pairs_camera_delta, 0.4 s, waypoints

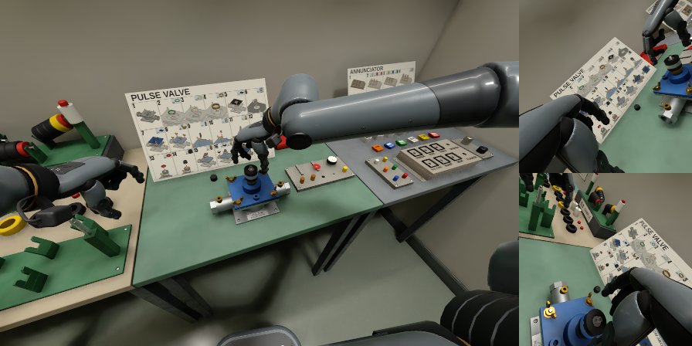R -24 -29 514, 0 70 71, -85 -37 37, 57, tips 16 3 125, 28 92 126, 6 62 112, -13 40 66. L -290 46 399, 3 56 83, -10 83 -55, 46, tips 17 -4 124, 27 -89 125, 6 -44 75, -13 -40 66. Base. Head -8 45. Camera 534, 0 -71 -71

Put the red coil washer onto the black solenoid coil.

R: position x=+0 y=+0 z=+0 grip=+14 thumb thumb_x=+1 thumb_y=-15 thumb_z=-3 index index_x=+2 index_y=+14 index_z=-3 middle middle_x=+0 middle_y=-18 middle_z=-36 ring ring_x=+0 ring_y=+0 ring_z=+0 | L: position x=+0 y=+0 z=+0 grip=+1 thumb thumb_x=+0 thumb_y=+0 thumb_z=+0 index index_x=+0 index_y=+0 index_z=+0 middle middle_x=+0 middle_y=+0 middle_z=+0 ring ring_x=+0 ring_y=+0 ring_z=+0 | base forward=+0 left=+0 turn_left=+0.0 | head pan=-0.1 tilt=+0.0
